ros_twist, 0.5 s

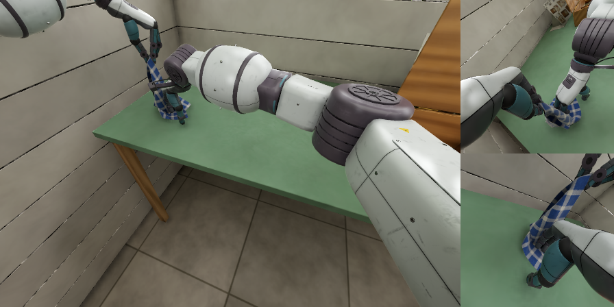R 787 411 21, 1 1 -100, 65 76 2, 70, tips 22 13 153, 30 103 155, 6 103 155. L 835 498 207, 0 0 -100, -70 71 0, 0, tips 21 -47 154, 31 -63 155, 6 -59 154. Base. Camera 251 23 442, 66 21 -72, 30 -95 0

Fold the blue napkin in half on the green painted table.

right_twist: {linear: {x: 0.000, y: 0.000, z: -0.001}, angular: {x: 0.00, y: 0.00, z: 0.00}}
right_gripper: {position: 0.061}
right_thumb: {thumb_x: -0.001, thumb_y: 0.010, thumb_z: 0.000}
right_index: {index_x: 0.000, index_y: -0.010, index_z: 0.001}
right_middle: {middle_x: -0.001, middle_y: -0.010, middle_z: 0.000}
left_twist: {linear: {x: 0.000, y: 0.000, z: 0.000}, angular: {x: 0.00, y: 0.00, z: 0.00}}
left_gripper: {position: 0.000}
left_thumb: {thumb_x: 0.000, thumb_y: 0.000, thumb_z: 0.000}
left_index: {index_x: 0.000, index_y: 0.000, index_z: 0.000}
left_middle: {middle_x: 0.000, middle_y: 0.000, middle_z: 0.000}
cmd_vel: {linear: {x: 0.000, y: 0.000}, angular: {z: 0.000}}
